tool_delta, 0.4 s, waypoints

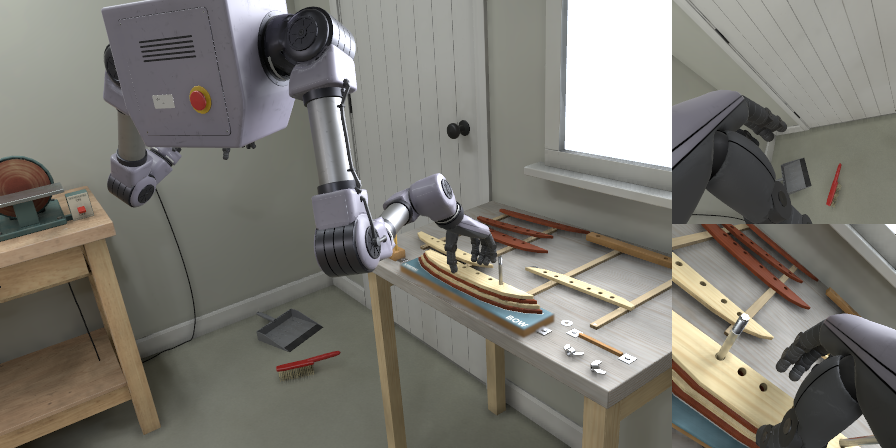R 227 589 1181, -2 100 -1, 84 3 55, 55, tips 15 11 124, 24 82 126, 5 82 125, -14 82 122, -35 82 110. L -340 368 1650, 0 100 1, -49 1 -87, 96, tips 15 12 123, 26 -105 124, 5 -106 125, -16 -106 122, -39 -100 104. Base. Camera 661, -5 36 93, 99 13 0

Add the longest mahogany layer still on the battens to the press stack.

R571623499499500502499t500499500i500500500m500500500r500500500l500500500 L500499500t500500500l500500500 B500500500
